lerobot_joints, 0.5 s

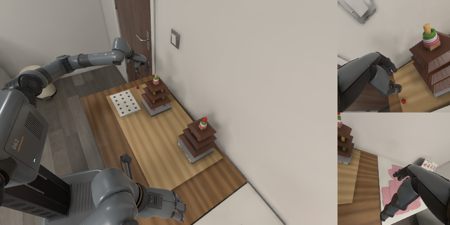R joints 63 96 -43 102 -100 76 -137, 561 -340 1095, 0 -1 -100, 96 -30 0, 96, tips 17 -13 122, 29 106 123, 6 107 125, -18 107 121. L joints 26 71 -11 106 50 -81 46, 609 434 1011, 2 1 -100, -94 -35 -3, 37, tips 17 -20 124, 26 -73 124, 6 -74 125, -13 -40 67. Torso joints 604. Base. Camera 530 -440 1664, 19 61 -77, 97 -24 5
{"right_j1.pos": 62.6, "right_j2.pos": 96.3, "right_j3.pos": -43.2, "right_j4.pos": 101.9, "right_j5.pos": -99.7, "right_j6.pos": 76.1, "right_j7.pos": -137.5, "right_grip.pos": 100, "right_thumb_x.pos": 16.9, "right_thumb_y.pos": -12.7, "right_thumb_z.pos": 121.9, "right_index_x.pos": 29.1, "right_index_y.pos": 106.0, "right_index_z.pos": 123.5, "right_middle_x.pos": 5.6, "right_middle_y.pos": 107.0, "right_middle_z.pos": 124.6, "right_ring_x.pos": -18.0, "right_ring_y.pos": 106.8, "right_ring_z.pos": 121.1, "left_j1.pos": 25.6, "left_j2.pos": 71.2, "left_j3.pos": -11.3, "left_j4.pos": 106.3, "left_j5.pos": 50.0, "left_j6.pos": -80.9, "left_j7.pos": 46.3, "left_grip.pos": 38, "left_thumb_x.pos": 16.6, "left_thumb_y.pos": -20.1, "left_thumb_z.pos": 123.9, "left_index_x.pos": 25.9, "left_index_y.pos": -73.2, "left_index_z.pos": 124.4, "left_middle_x.pos": 5.6, "left_middle_y.pos": -73.5, "left_middle_z.pos": 124.8, "left_ring_x.pos": -13.1, "left_ring_y.pos": -40.3, "left_ring_z.pos": 66.8, "t1.pos": 604.0, "forward.pos": 0.0, "left.pos": 0.0, "turn_left.pos": 0.0}

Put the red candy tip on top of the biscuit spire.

{"right_j1.pos": 62.6, "right_j2.pos": 96.3, "right_j3.pos": -43.2, "right_j4.pos": 101.9, "right_j5.pos": -99.7, "right_j6.pos": 76.1, "right_j7.pos": -137.5, "right_grip.pos": 100, "right_thumb_x.pos": 16.8, "right_thumb_y.pos": -12.7, "right_thumb_z.pos": 121.9, "right_index_x.pos": 29.1, "right_index_y.pos": 105.9, "right_index_z.pos": 123.5, "right_middle_x.pos": 5.6, "right_middle_y.pos": 107.0, "right_middle_z.pos": 124.6, "right_ring_x.pos": -18.0, "right_ring_y.pos": 106.8, "right_ring_z.pos": 121.1, "left_j1.pos": 9.0, "left_j2.pos": 69.7, "left_j3.pos": -7.4, "left_j4.pos": 104.8, "left_j5.pos": 43.9, "left_j6.pos": -69.0, "left_j7.pos": 46.8, "left_grip.pos": 38, "left_thumb_x.pos": 16.5, "left_thumb_y.pos": -20.2, "left_thumb_z.pos": 123.9, "left_index_x.pos": 26.1, "left_index_y.pos": -72.7, "left_index_z.pos": 124.4, "left_middle_x.pos": 5.6, "left_middle_y.pos": -73.6, "left_middle_z.pos": 124.7, "left_ring_x.pos": -13.2, "left_ring_y.pos": -40.3, "left_ring_z.pos": 66.9, "t1.pos": 603.9, "forward.pos": 0.0, "left.pos": 0.0, "turn_left.pos": 0.0}
